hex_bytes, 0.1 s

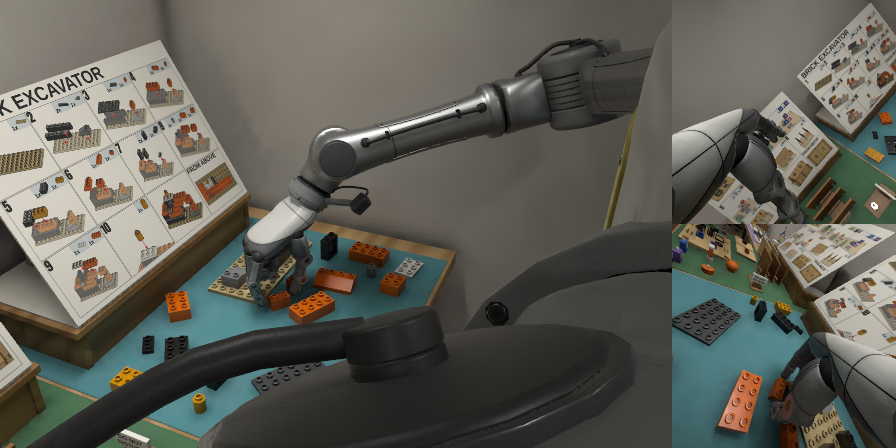R -90 557 757, 0 100 0, -89 0 -46, 23, tips 14 22 134, 16 77 135, 7 47 80, -11 43 71. L -341 211 405, 0 100 0, 77 0 -63, 104, tips 9 10 133, 25 -112 135, 6 -113 135, -11 -113 131. Base. Camera 581, 0 50 87, 100 0 0

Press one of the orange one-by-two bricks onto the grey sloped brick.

800800800800800800D4E80F80D8008017EF800800800800800800800800800800800800800000800800800800800800800800800800800800800800800
